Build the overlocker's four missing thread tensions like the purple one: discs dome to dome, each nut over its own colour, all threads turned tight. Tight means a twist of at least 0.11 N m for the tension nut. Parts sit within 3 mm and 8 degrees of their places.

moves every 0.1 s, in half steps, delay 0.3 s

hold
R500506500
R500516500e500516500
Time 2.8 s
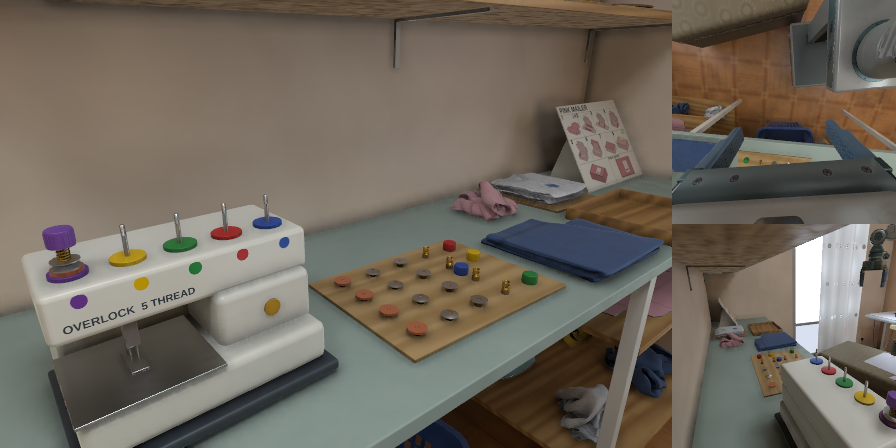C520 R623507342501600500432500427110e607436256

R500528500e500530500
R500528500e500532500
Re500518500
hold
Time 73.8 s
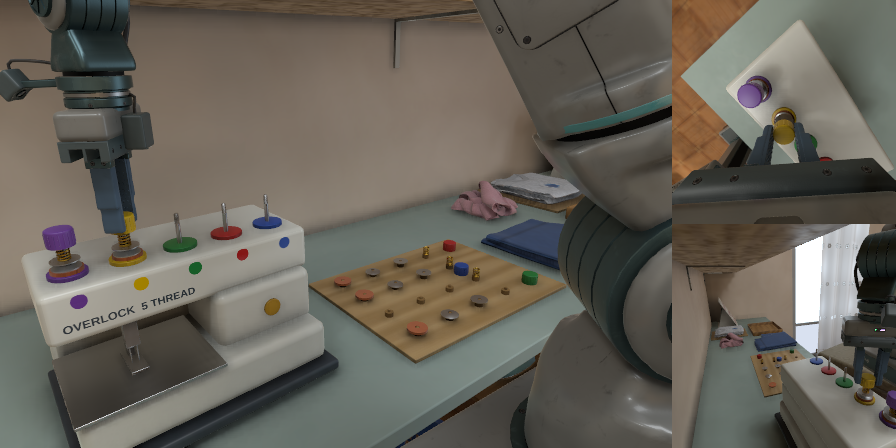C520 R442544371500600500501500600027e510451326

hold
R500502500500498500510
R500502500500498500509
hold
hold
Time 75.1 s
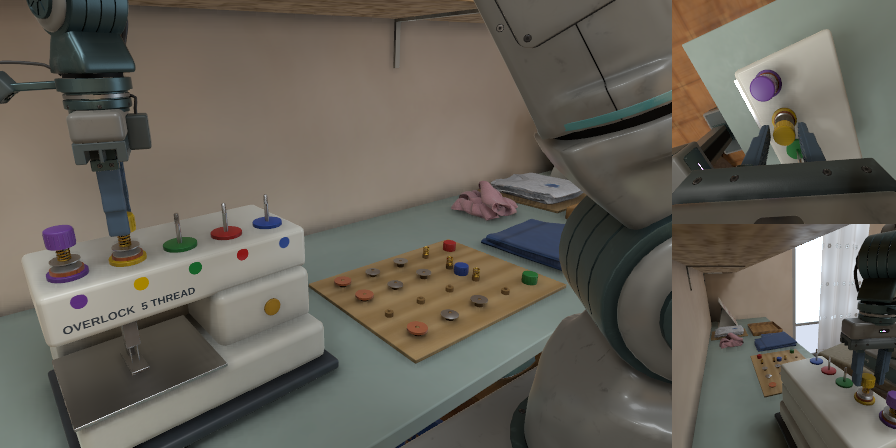C520 R442544371500600500447500584036e511450330

R502500501500384500500
R500500500500384500500
R500500500500384500500
R500498500500382500500
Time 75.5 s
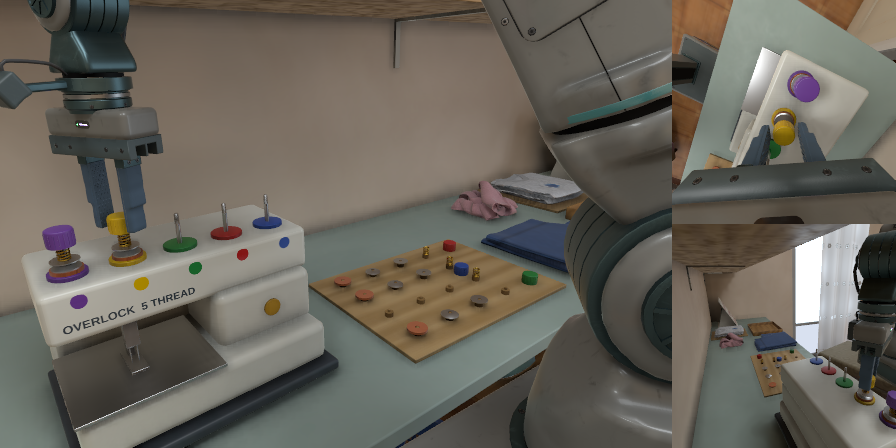C520 R442544371500600500404500529036e513450333

R500500500500382500500
R500500500499382502500e508500512
R502500501499384502500
R502500501500384500500
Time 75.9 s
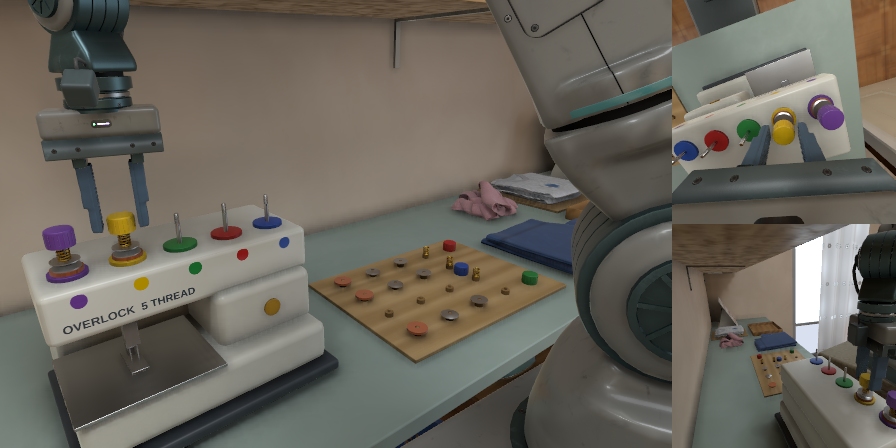C520 R442544371500600500419500441036e515450337

R500500500502382501500
R500500500502382501500
R500500500500382500500
R500500500500384500500
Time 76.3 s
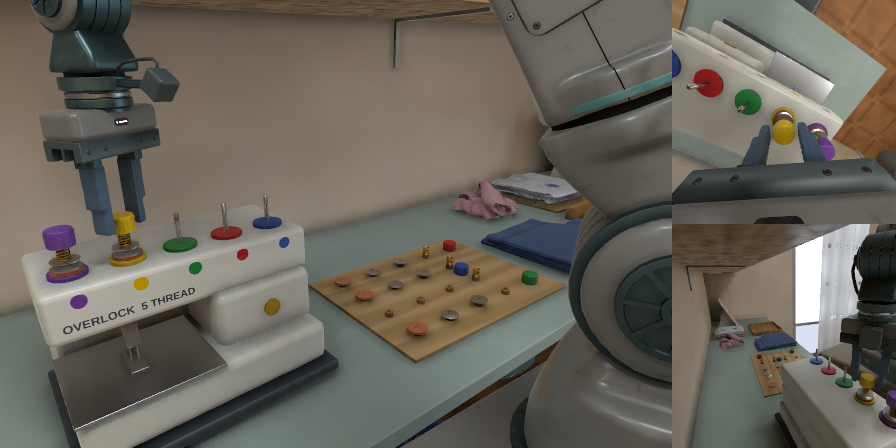C520 R442544371500600500487500401036e517450341

R500500500500384500500
R503500499500384500500
R502500501500382500500
R499500502499382502500
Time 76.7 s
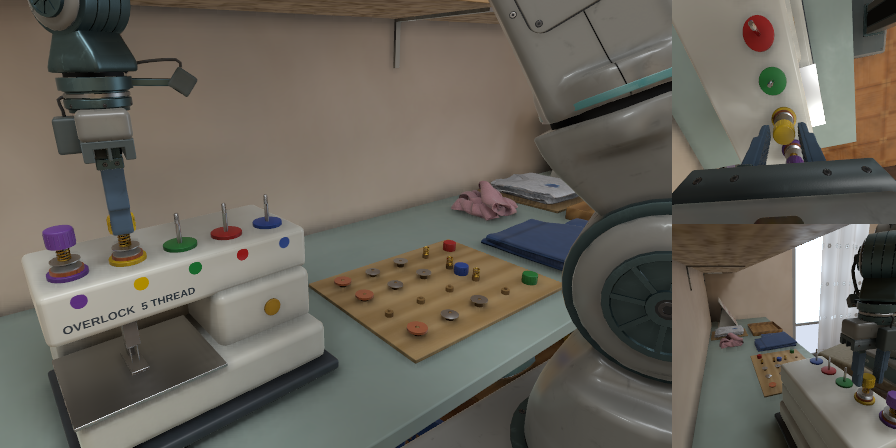C520 R442544371500600500556500417036e518451344

R500498500499408502500
R501498498500450500500
R501500498
hold
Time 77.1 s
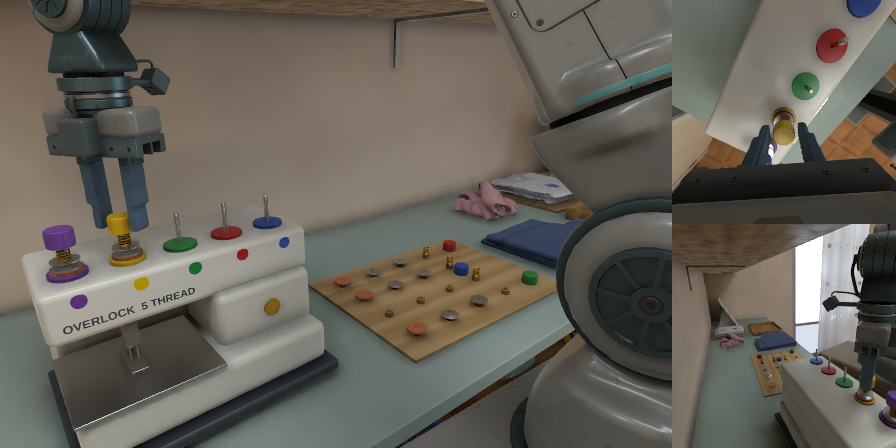C520 R442544371500600500599500484036e520452348

R499500502500502500482
hold
R500500500
hold
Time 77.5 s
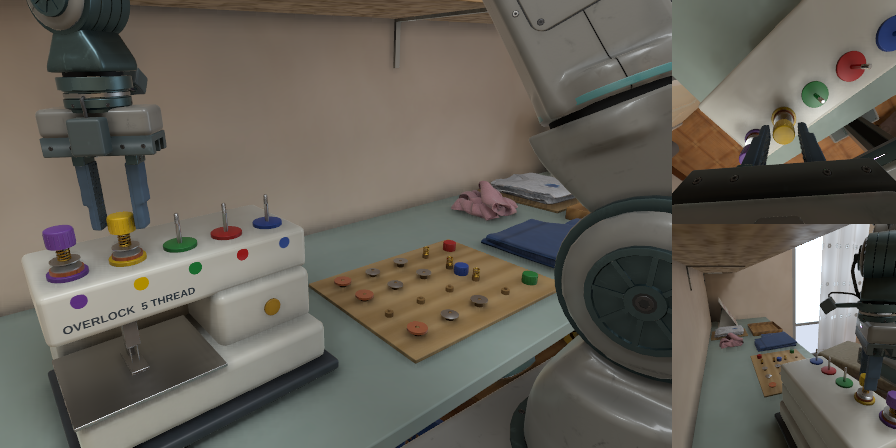C520 R442544371501600500600499506036e520452349

R500500500500524500500
R500500500500568500500
R500500500500602500500
R500500500500616500500
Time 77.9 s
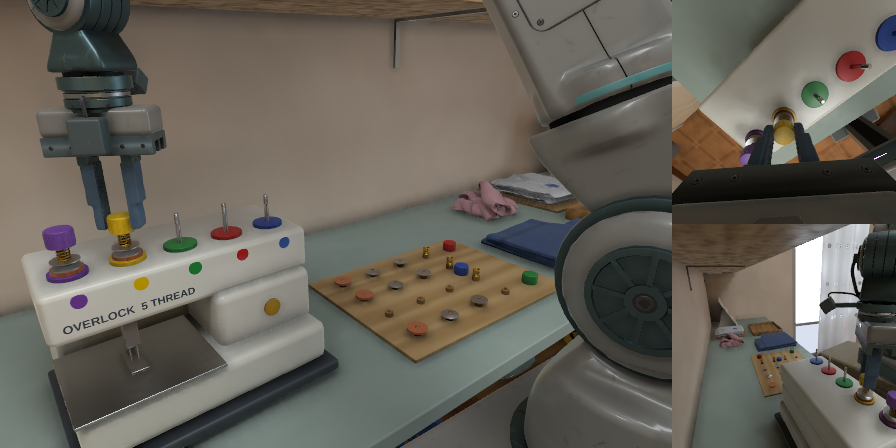C520 R442544371501600500600499505027e520452349

R500500500500616500500
R500500500500618500500
R500500500500618500500
R500500500500618500500
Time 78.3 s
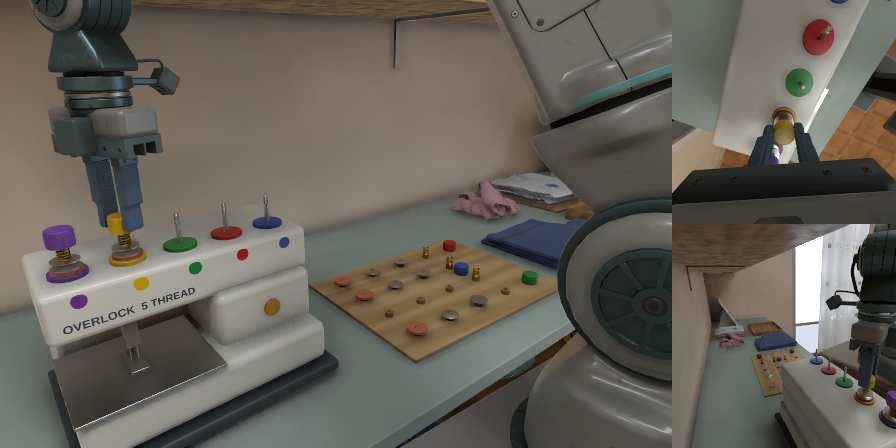C520 R442544371500600500585500448027e519451346

R500502500498616499500
R500502500498616499500
R500502500498616499500
R500502500498618499500
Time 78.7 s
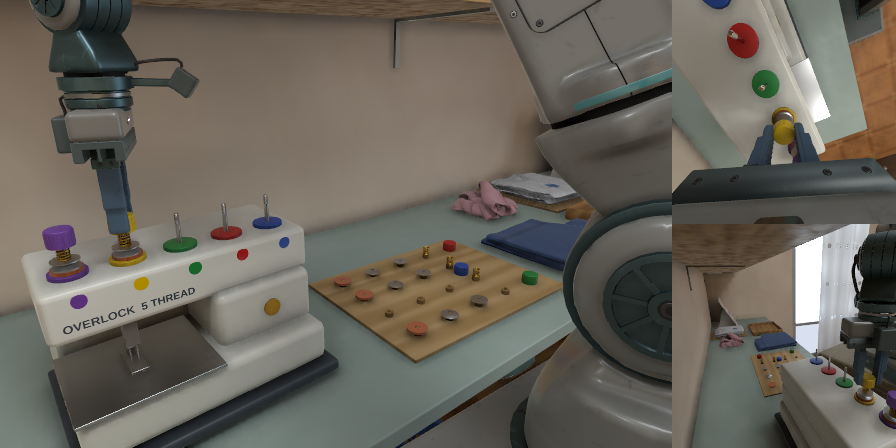C520 R442544371500600500520500402027e517450342

R500502500498618499500
R500502500498618499500
R500502500498618499500
R500502500498618499500
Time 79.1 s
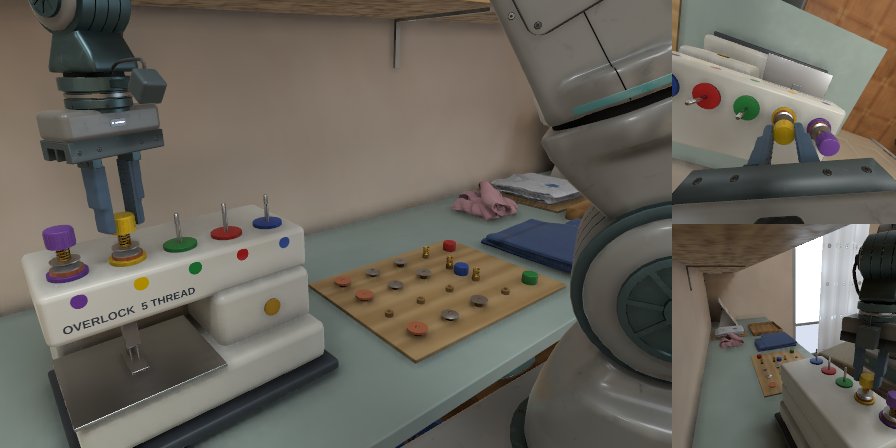C520 R442544371500600501443500418027e516450338

R500502500498616499500
R500502500500616500500
R500502500500618500500
R500502500498618499500
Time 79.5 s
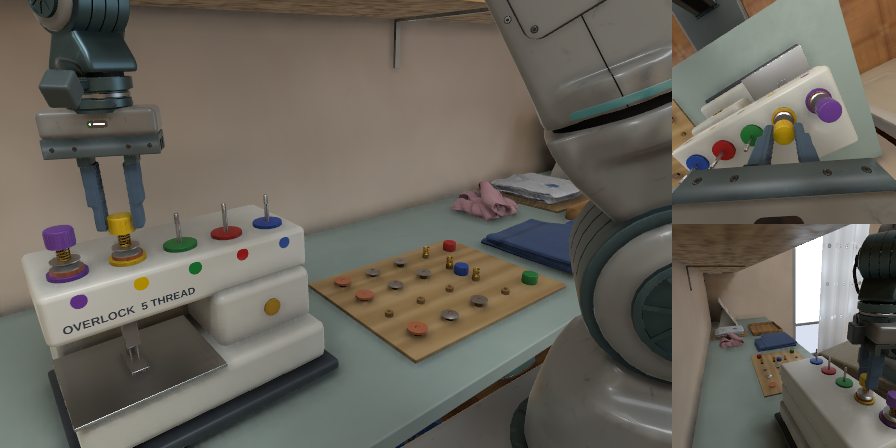C520 R442544371500600500400500496027e513450333

R500502500498616499500
R500502500498616499500
R500502500498618499500e484504473
R500502500498618499500
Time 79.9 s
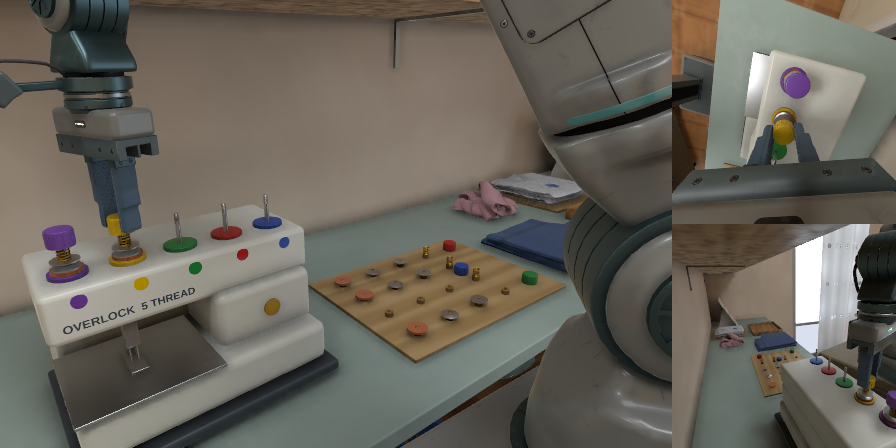C520 R442544371500600500422500562027e512450331

R500502500498592499500
R500502500498550499500
hold
hold
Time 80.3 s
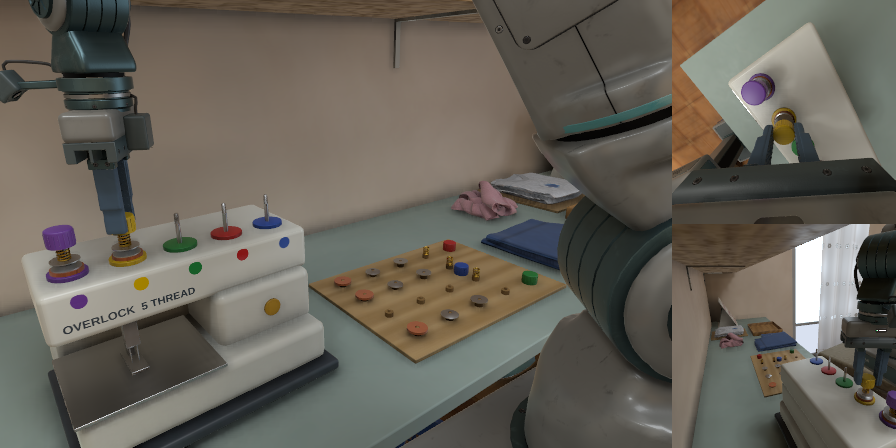C520 R442544371500600501492499600027e509451325

hold
R500502500498498499510
hold
hold
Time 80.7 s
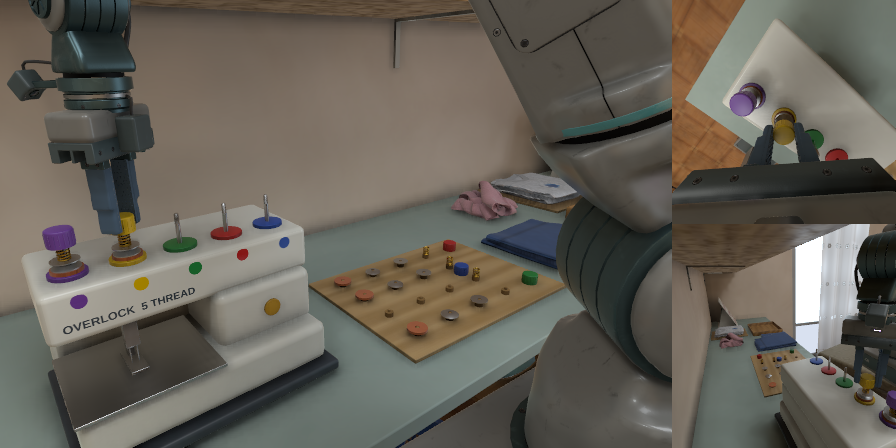C520 R442544371500600501514499599027e508451324

hold
R500500500500476500500
R500500500500432500500
R500500500502398501500
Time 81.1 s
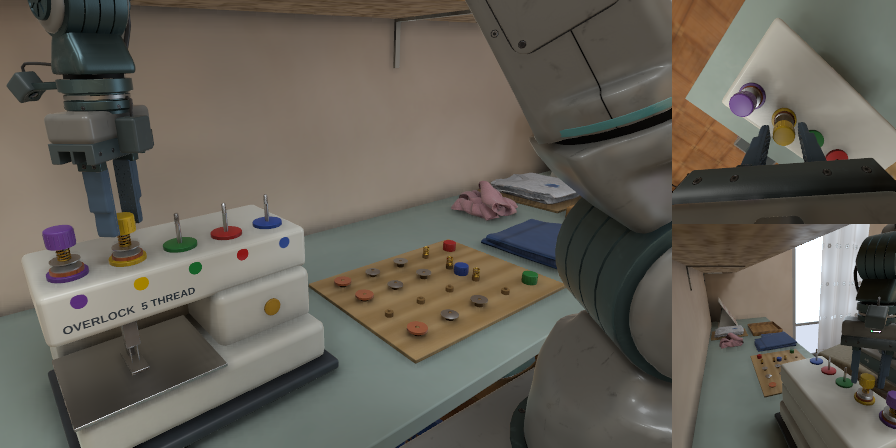C520 R442544371500600500513500599037e508452325

R502498501499384502500
R503498499500384500500
R500498500500384500500
R500500500500382500500
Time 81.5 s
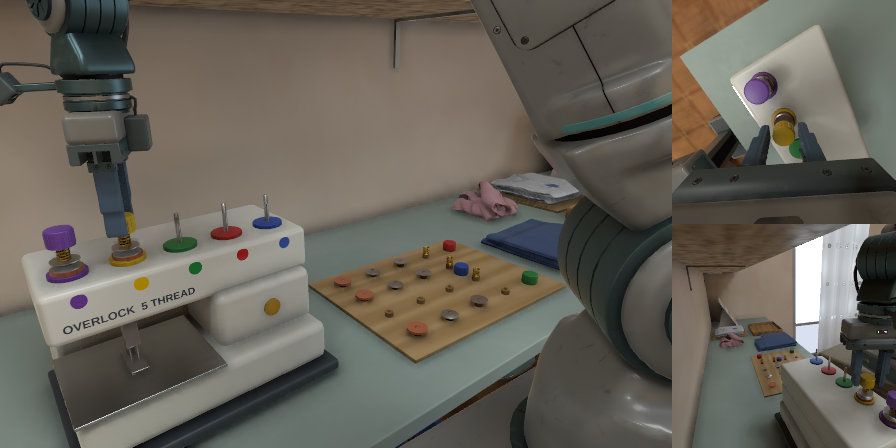C520 R442545371500600501465500594037e509451327

R500500500499382502500
R502500501499382502500
R500500500500384500500
R500500500502384501500
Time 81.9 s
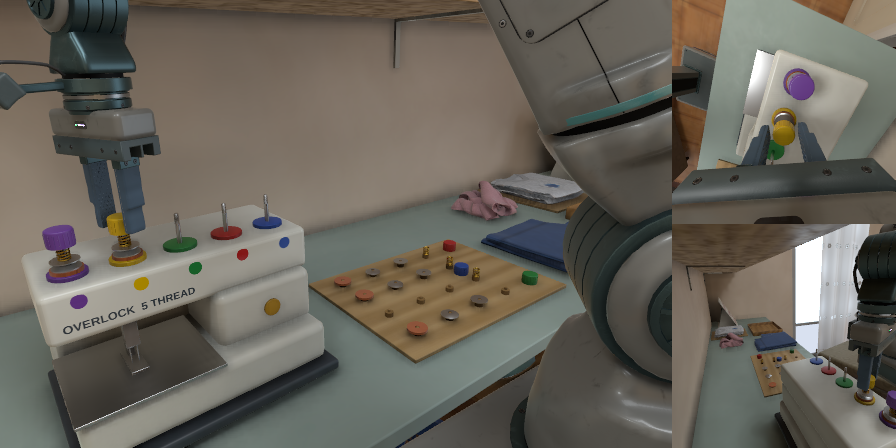C520 R442544371500600500404500529037e512450332

R500500500502384501500
R502500501500382500500
R500498500500382500500
R500500500500382500500
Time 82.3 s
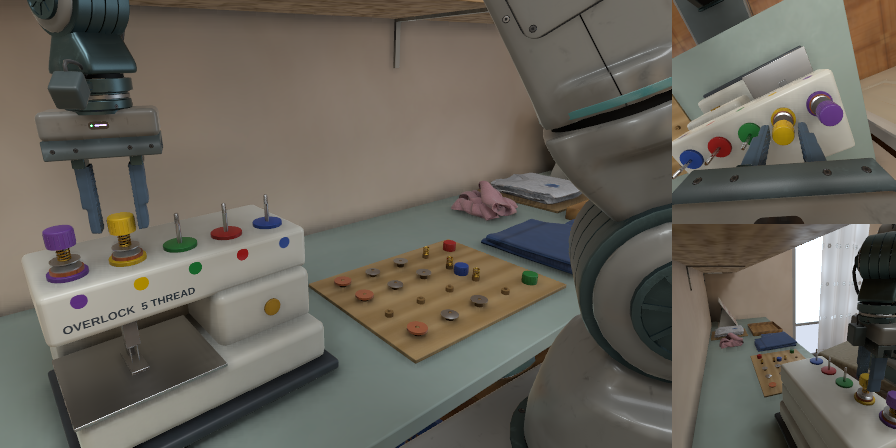C520 R442545371500600500409500459037e514450335

R500500500500384500500
R502500501500384500500
R499500502500384500500
R502500501500382500500
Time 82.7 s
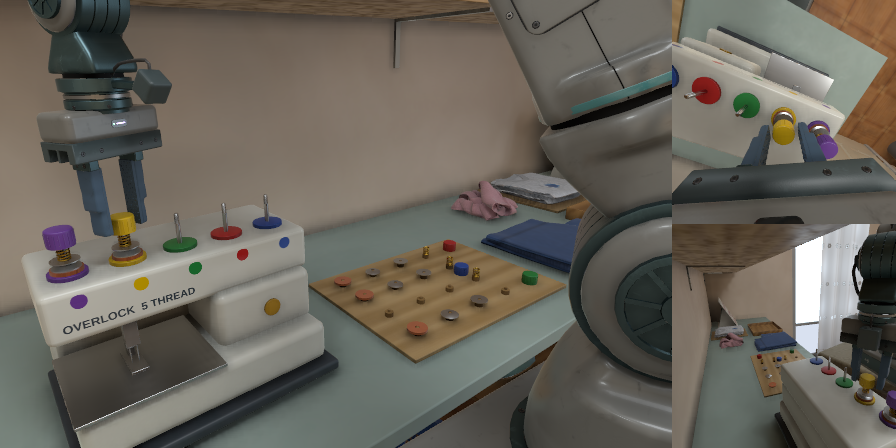C520 R442544371500600500477500403037e516450340

R500500500499382502500
R500500500499382502500
R500500500502384501500
R502500501502384501500
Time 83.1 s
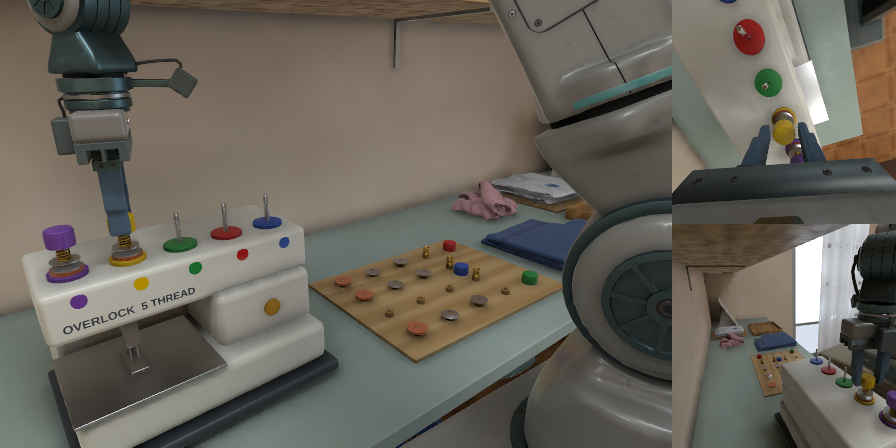C520 R442544371500600500556500417037e518451344

R503500499500382500500
R502500501500406500500
R500500500500450500500
hold
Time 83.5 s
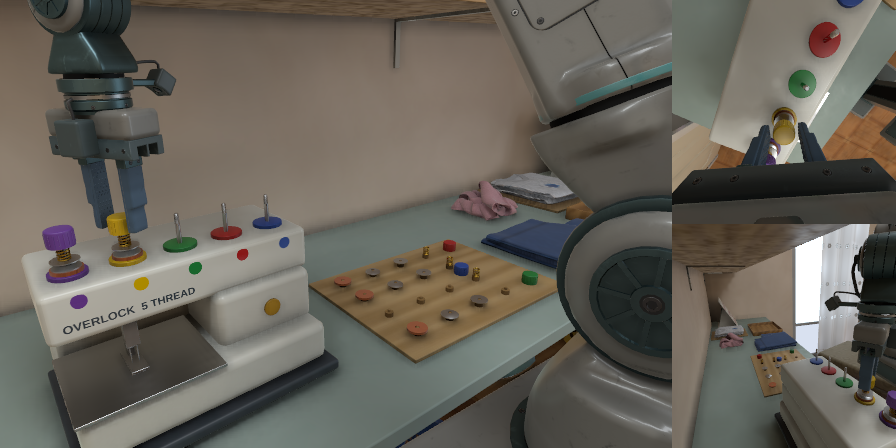C520 R442544371500600500596500473037e519451347

hold
R500500500500502500481
hold
hold
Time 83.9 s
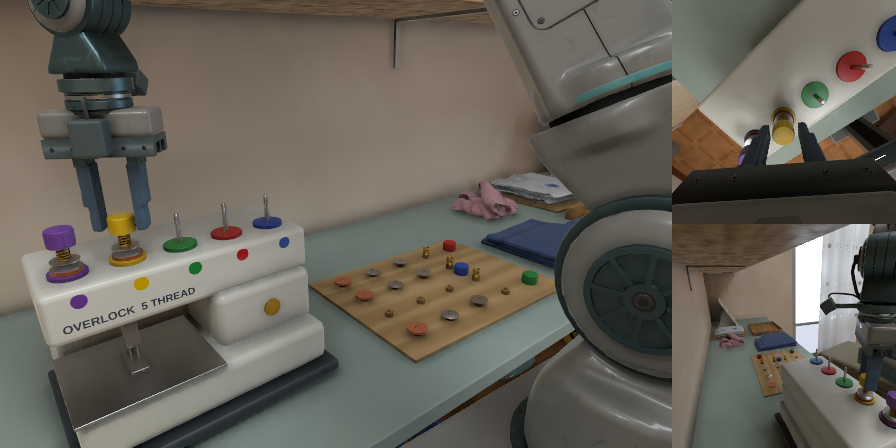C520 R442544371500600500600500506037e520452350

hold
R500500500500524500500
R500500500500568500500
R500500500500602500500
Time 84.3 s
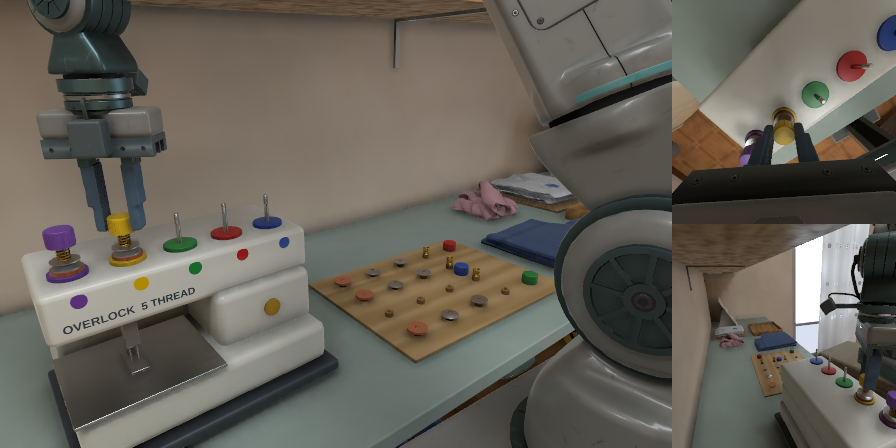C520 R442544371500600500600500505026e520452350

R500500500500616500500
R500500500500618500500
R500500500498618499500
R500500500498616499500
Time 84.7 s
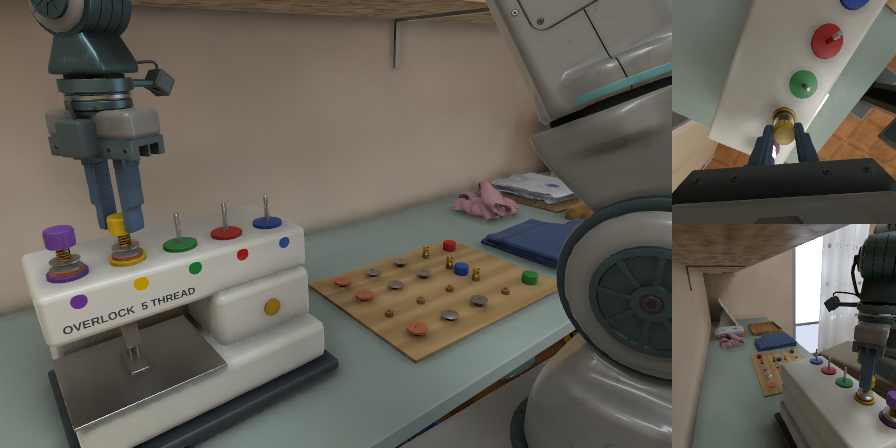C520 R442545371500600500590500457026e519451348

R500500500498616499500
R500500500498618499500
R500500500498618499500
R500500500498618499500
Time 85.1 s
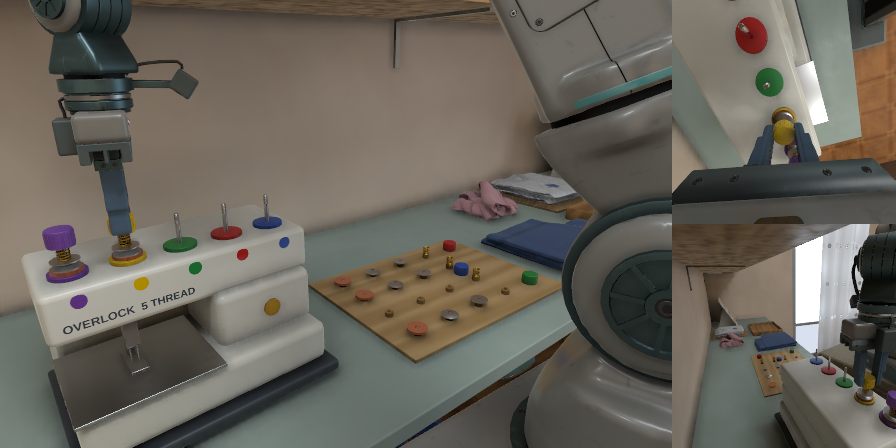C520 R442545371500600500531500405026e518450343

R500500500498616499500
R500500500498616499500
R500500500498618499500
R500500500497618501500
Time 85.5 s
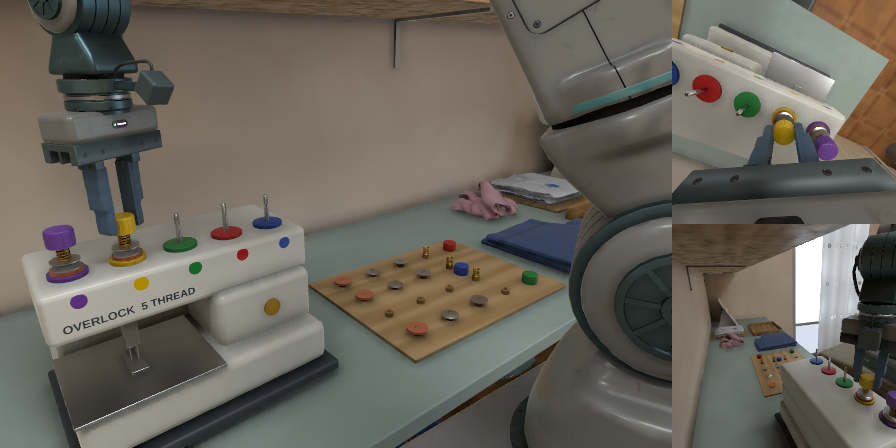C520 R442545371500600501451501413026e516450339

R500500500499618502500
R500500500500616500500
R500500500500616500500
R500500500500618500500e488502474
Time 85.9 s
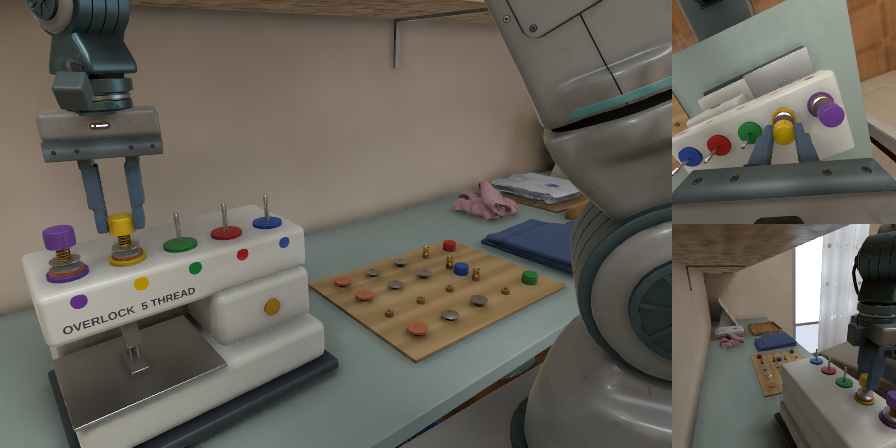C520 R442545371500600500401500486026e514450335

R500500500500618500500
R500500500500618500500
R500500500500616500500
R500500500500616500500
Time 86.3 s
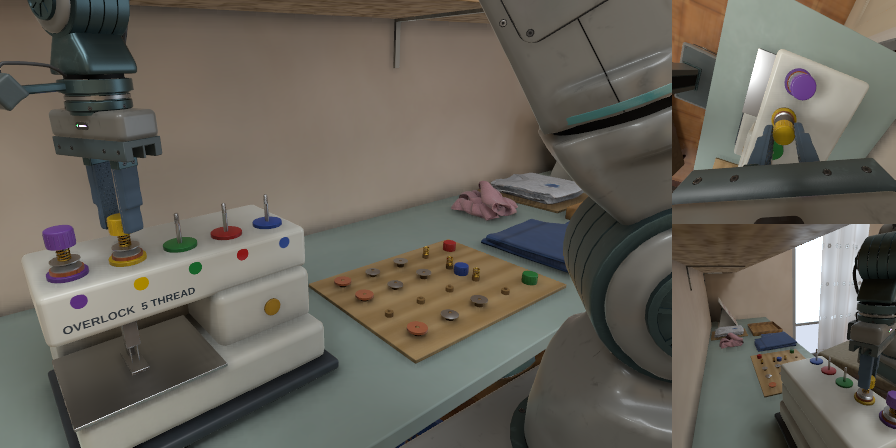C520 R442545371500600500416500554026e512450331

R500502500498616499500
R500502500498594499500
R500500500500550500500
hold
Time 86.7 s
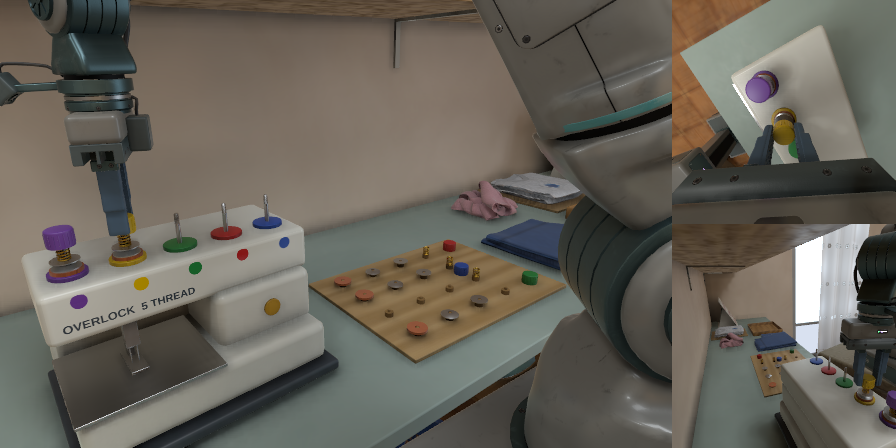C520 R442545371500600500492500600026e509451326

hold
hold
R500500500498500499510
hold
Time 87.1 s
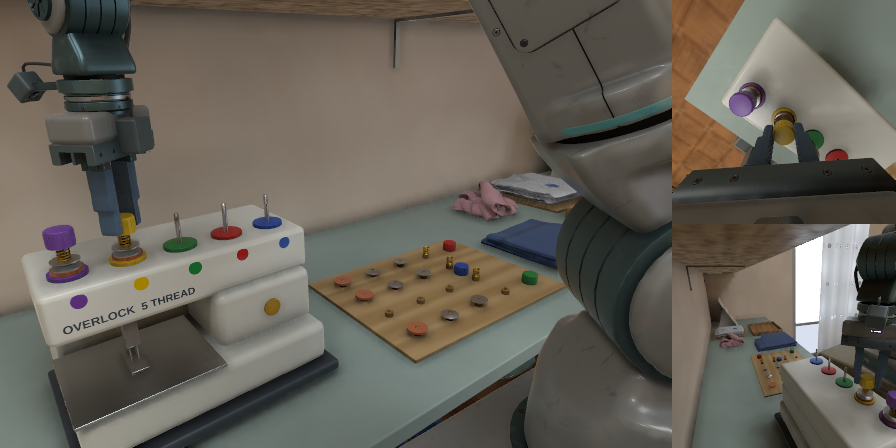C520 R442545371500600501514499599026e509451325

hold
hold
R500500500500476500500
R500500500502432501500
R500500500501398503500
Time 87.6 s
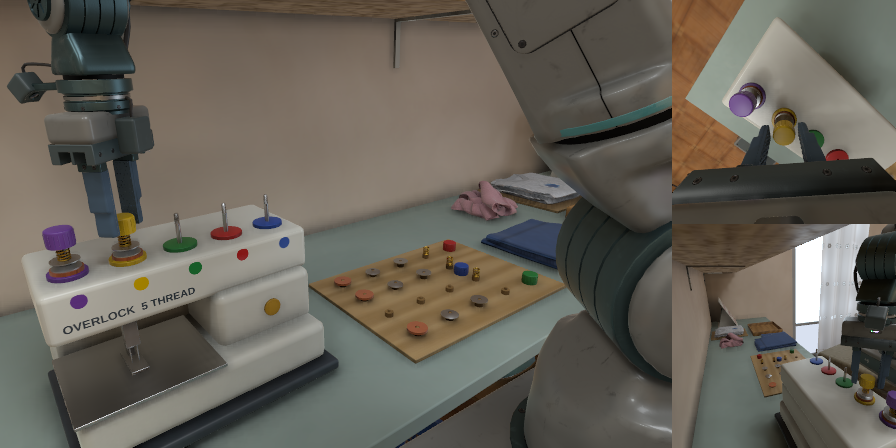C520 R442545371500600500514500599036e508452325

R502500501499384502500
R502500501500382500500
R500500500500382500500
R500498500500384500500
